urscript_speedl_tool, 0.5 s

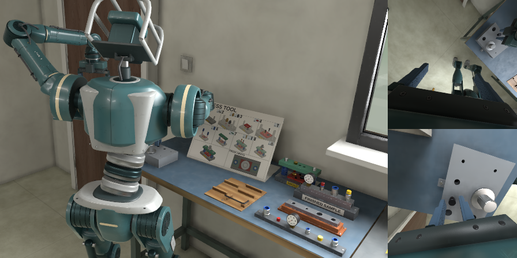R -145 729 1713, 0 100 -1, -22 -1 -98, 31. L -421 437 1607, 0 100 0, 98 0 -18, 110. Base. Camera 1597, 2 36 93, 100 -5 0

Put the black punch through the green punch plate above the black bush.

speedl(in_tool([0.000, 0.000, 0.001, 0.00, 0.00, 0.00]), a=5) # right
rq_move(254) # right
speedl(in_tool([0.000, 0.000, 0.000, 0.00, 0.00, 0.00]), a=5) # left
rq_move(0) # left
set_base([0.000, 0.000, 0.000])
